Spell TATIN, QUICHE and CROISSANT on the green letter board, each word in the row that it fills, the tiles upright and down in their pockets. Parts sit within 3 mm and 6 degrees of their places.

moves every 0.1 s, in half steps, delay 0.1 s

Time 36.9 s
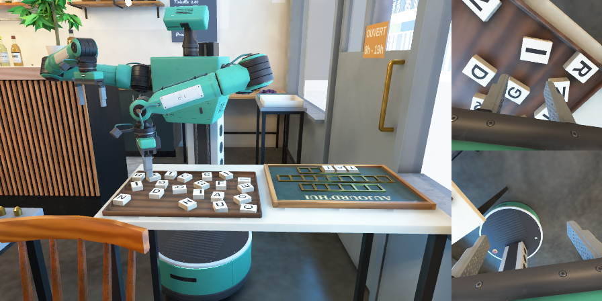C517 R364548559500600500409500542110e298513620 L429597492500600501461499592051e518514501

L463512491
L480510496
hold
hold
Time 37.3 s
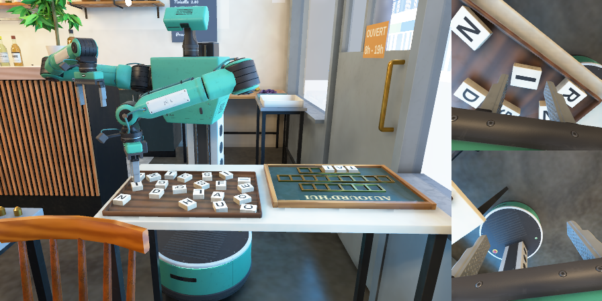C517 R365548559500600500409500542110e299513620 L423599491500600500460500591051e512516501

hold
hold
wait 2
L504498499
L506498498
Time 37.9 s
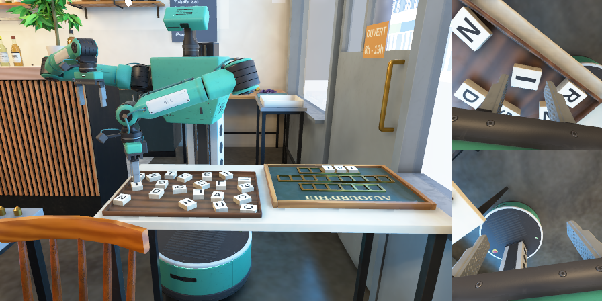C517 R365548559500600500409500542110e298514620 L423599491500600500460500592051e512516501

hold
hold
L501510502
L501522504500502500500
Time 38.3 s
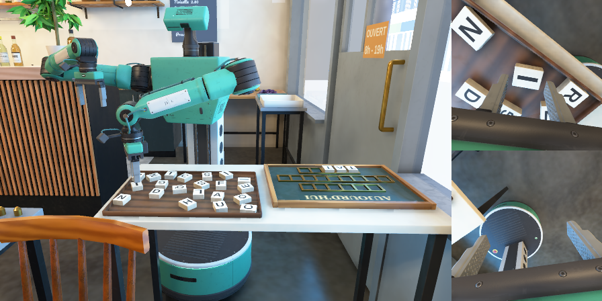C517 R365548559500600500409500542110e298514620 L423599490500600500460500591051e512516501

L501526502
L501522502
L503514501
L503506501500500500484
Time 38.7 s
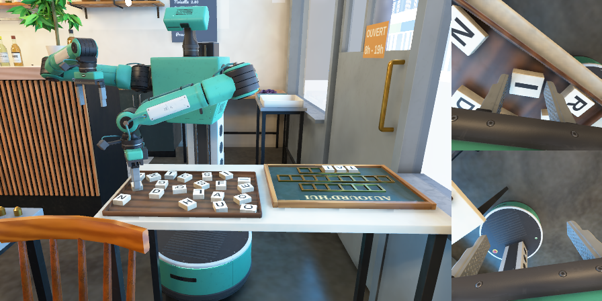C517 R365548559500600500409500542110e298514620 L423605490500600500460500592051e511520501

L503500501
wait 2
L503496501500500500491
L503480501
L505462503
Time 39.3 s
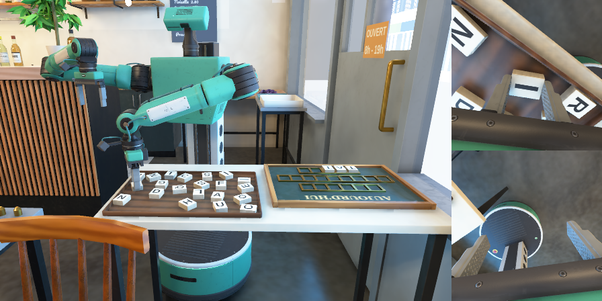C517 R365548559500600500409500542110e298514620 L423605490500600500460500592043e511520501

L512458505e513472502
L525464507500502500500
L548470512500504500500
L573476517500506500500
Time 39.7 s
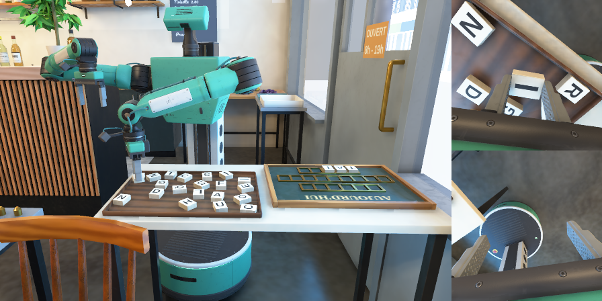C517 R364548559500600500409500542110e298513620 L427597491500600500461500592043e518513501

L592482519500508500500
L608488522500508500500e601484514
L613494525500508500500e605488521
L613496527502510499500e605494527
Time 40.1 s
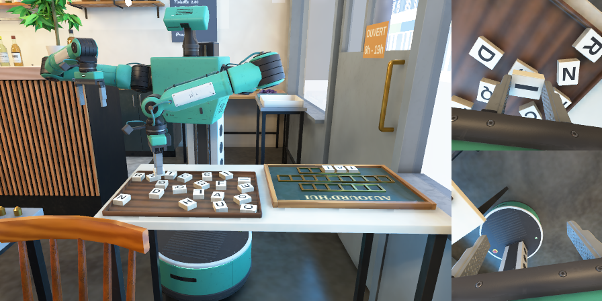C517 R365548559500600500409500542110e298513620 L445594495500600499466501594043e534511503

L613500525501510497500e603500532
L613500525499508498500e603500541
L613500525500508500500e604502549
L613500525502508499500
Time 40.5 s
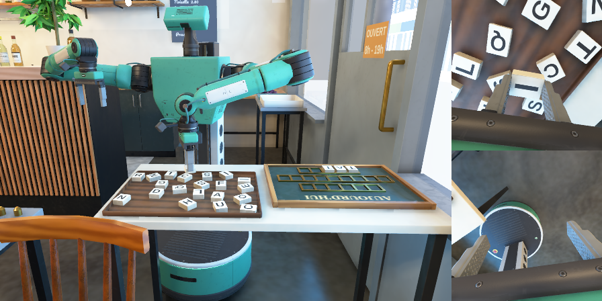C517 R365548559500600500409500542110e298514620 L470593500500600499473501596043e559510511

L615498524501508497500
L613500525499508498500
L613500527499510498500e596516583
L613500525500510500500e590518593
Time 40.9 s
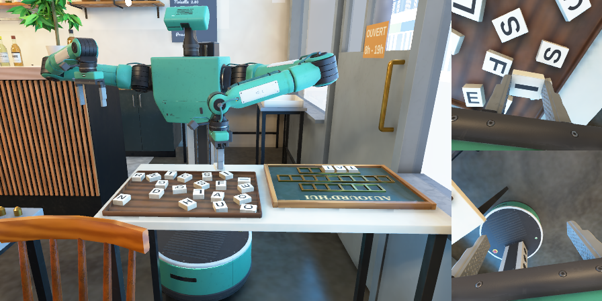C517 R365548559500600500409500542110e298513620 L495593505500600499479501598043e583513526

L613498525502508499500e587526600
L615498526501508497500e581534609
L613500525499508498500
L613500525499508498500
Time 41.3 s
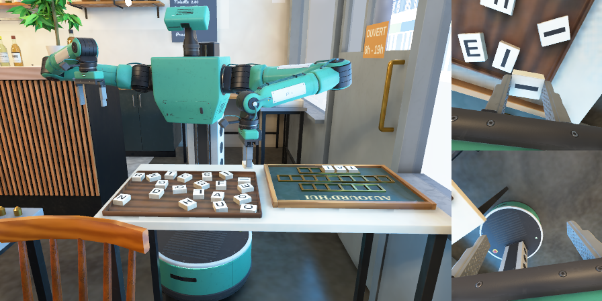C517 R365548559500600500409500542110e298513620 L520593510499600500486500599043e603518549

L613498525499508498500
L613498525501508497500
L613500525501510497500e524550614
L613500525499510498500
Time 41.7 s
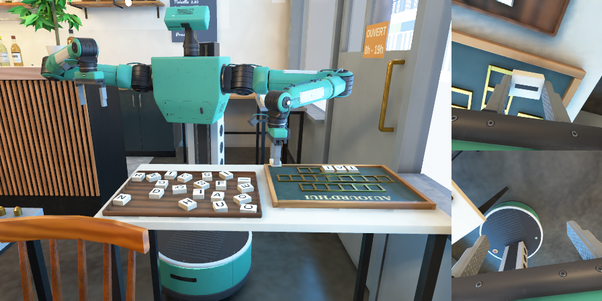C517 R365548559500600500409500542110e298514620 L548593516500600500494500600043e616532583

L613504525499508498500
L611508526499508498500
L597512522499508498500e496524573
L574514516e495518550
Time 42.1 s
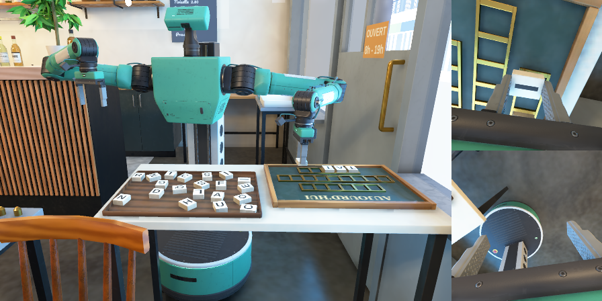C517 R365548559500600500409500542110e298514620 L570595521499600499500501600043e617539601

L549514510501502497500e496512528
L530512507
L514506504500502500500
hold
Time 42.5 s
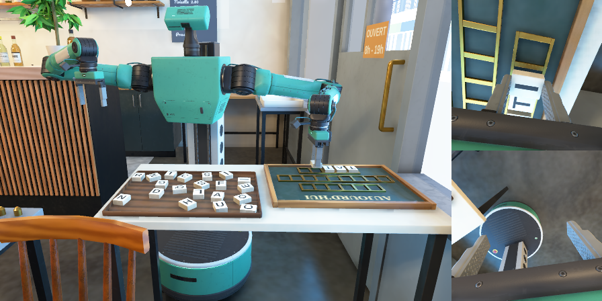C517 R365548559500600500409500542110e298513620 L582598523500600500503500600043e616542610

hold
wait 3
L496498501
hold
hold
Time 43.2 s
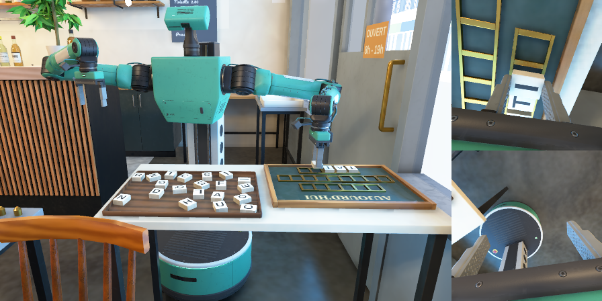C517 R365548559500600500409500542110e298513620 L582598523500600500503500600043e616542610

hold
L499504503
L501510502
L501514502
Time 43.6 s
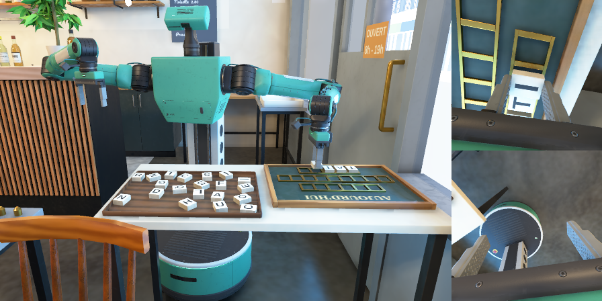C517 R365548559500600500409500542110e298513620 L582599523500600500503500600043e616542610

L501516502
L501514502
L499512503
hold
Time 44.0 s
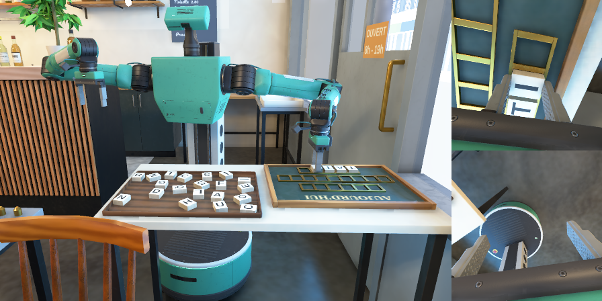C517 R365548559500600500409500542110e298513620 L582602523500600500503500600043e617541610

hold
L501500502500500500510
L501500502500500500508
hold
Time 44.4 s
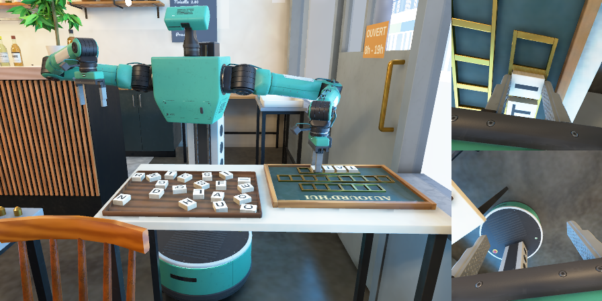C517 R365548559500600500409500542110e298513620 L582603523500600500503500600048e617541609

hold
L499496503
L499482503
L498470501e500506500
L489470497
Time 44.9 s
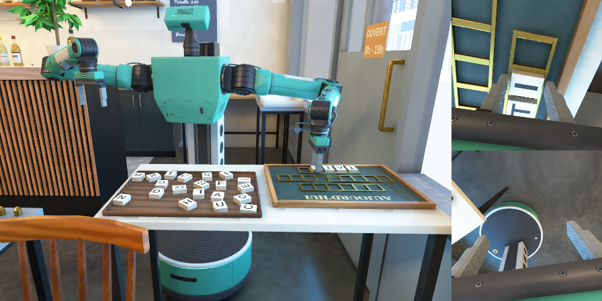C517 R365548559500600500409500542110e298513620 L582602523500600500503500600051e617541610

L477472493
L455478485500502500500
L434482477500504500500
L413486469500504500500
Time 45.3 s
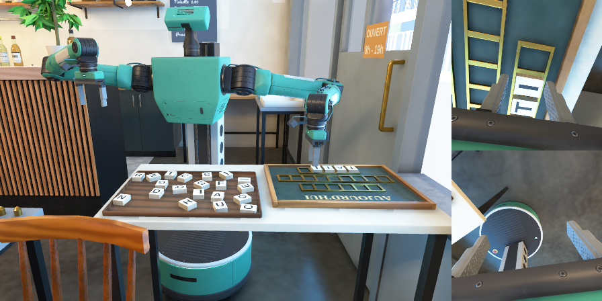C517 R365548559500600500409500542110e298514620 L577596521500600500504500600051e617540605

L397490466500504500500
L392494463500504500500
L394498462498504501500
L392498463499504503500
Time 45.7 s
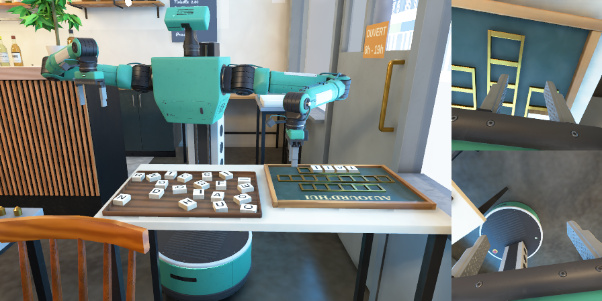C517 R365548559500600500409500542110e299514620 L555594513501600500507500600051e616531583

L392498463501504502500e459454377
L394498462e448446376
L394496462498504501500e436452380
L394496462498504501500e428462386
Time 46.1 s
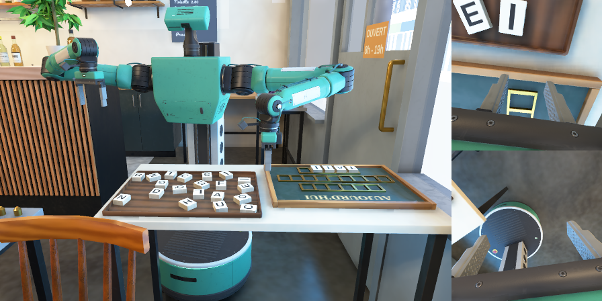C517 R365548559500600500409500542110e299514620 L531595505500600500509500600051e607521556

L394498464499504503500e423466396
L396498462499504503500
L394496462501504502500
L394496462501504502500
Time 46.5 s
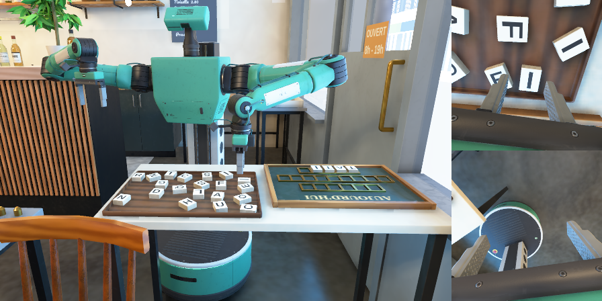C517 R365548559500600500409500542110e298514620 L505595496500600500513500599051e585512527

L396498462498504501500
L394498462498504501500e398490432
L394498462499504503500e397490440
L396496462499504503500
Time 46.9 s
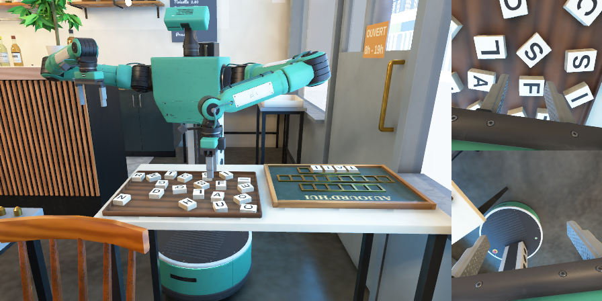C517 R365548559500600500409500542110e298513620 L484595488501600500515500599051e568511515

L396498464500504500500
L396498464500504500500
L396498462498504501500e394506469
L398498463498504501500e393510475
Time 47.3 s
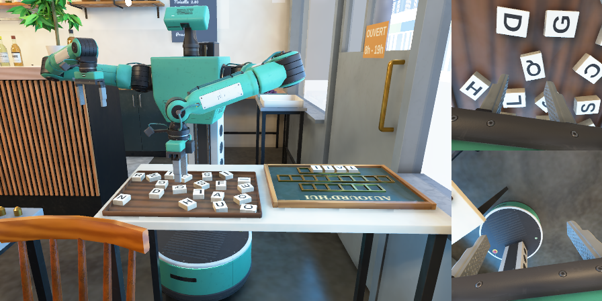C517 R365548559500600500409500542110e298513620 L460595480501600501518499598051e545511505

L398498463498504501500e393516481
L398502463499504503500e391522486
L400506463499504503500e391528493
L416512466498504501500e406528501
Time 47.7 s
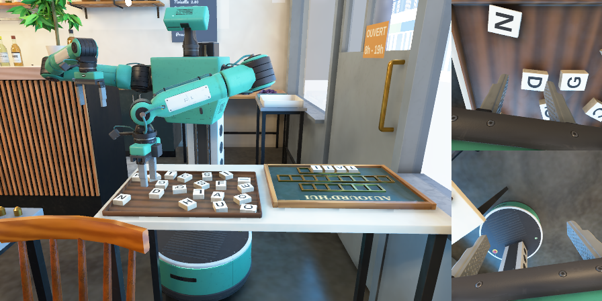C517 R365548559500600500409500542110e298513620 L436595472500600500521499598051e521514501

L433516475e417528503
L459512484e447522504
L478510490e468516504
hold
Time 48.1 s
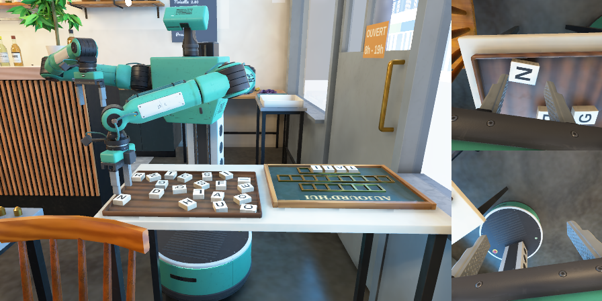C517 R364548559500600500409500542110e298513620 L420598466501600500523499597051e503519502

L502500499
hold
hold
hold
hold
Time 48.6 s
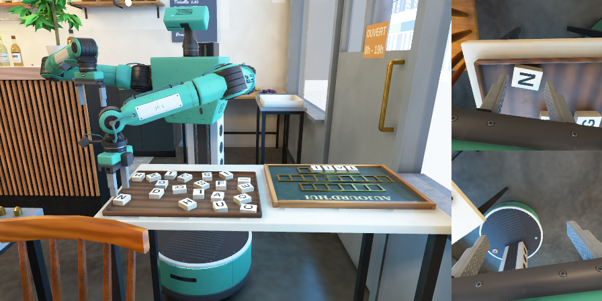C517 R365548559500600500409500542110e298513620 L419599465500600500523500597051e502520502

L506498500
hold
hold
hold
L501510502500502500500
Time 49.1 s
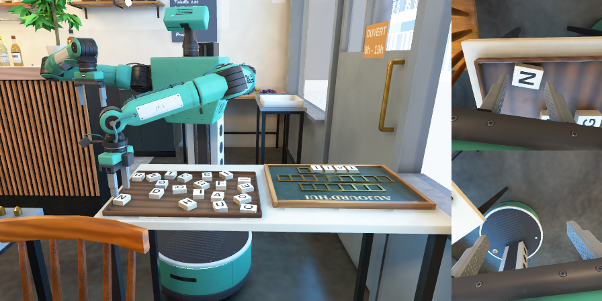C517 R365548559500600500409500542110e298513620 L419599465500600500523500597051e502520502

L501522504
L501524504500502500500
L501520502
L503512501
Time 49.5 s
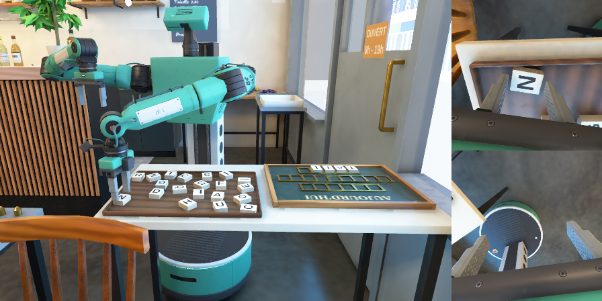C517 R365548559500600500409500542110e298513620 L419603466500600500525500597051e501523502

L503506501501500502484
hold
hold
hold
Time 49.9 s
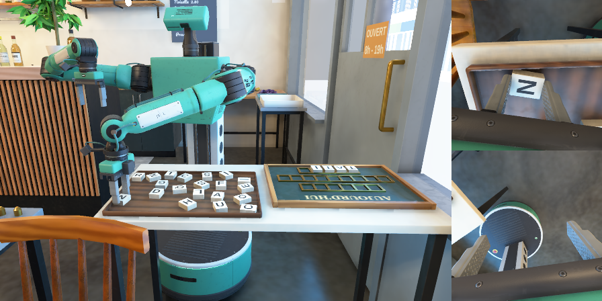C517 R365548559500600500409500542110e298513620 L419605466500600500525500597043e501524502

L503494501
L503480501500500500491
L504464501
L512458505e508474499
